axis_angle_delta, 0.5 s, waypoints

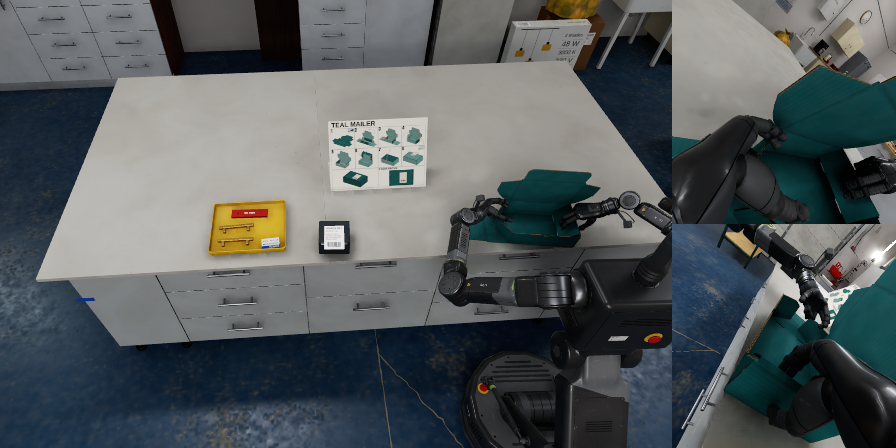R 469 -103 52, 7 22 -97, 11 97 23, 46, tips 16 23 124, 23 83 126, 6 83 126, -10 40 59, -21 40 57. L 527 149 91, -16 -96 -23, -98 13 14, 81, tips 15 3 124, 24 -96 125, 9 -90 125, -10 -41 66, -22 -39 59. Base. Camera -690 865 1466, 65 -2 -76, -3 -100 0

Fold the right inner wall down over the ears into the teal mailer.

right position: -0.2 0.0 -2.3; rotation: -0.29 0.94 0.18 3.0; gripper: 4.2; thumb: 0.0 0.0 0.0; index: 0.0 -0.6 -0.1; middle: 0.0 -0.3 -0.1; ring: 0.0 0.2 1.2; little: 0.0 0.0 0.0
left position: -0.5 -0.1 -1.8; rotation: 0.14 0.99 -0.05 7.5; gripper: 9.5; thumb: 0.0 0.0 0.0; index: 0.0 0.0 0.0; middle: -2.0 -2.7 -0.5; ring: 0.0 0.1 0.0; little: 0.0 0.0 0.0
base: 0.0 0.0 0.0
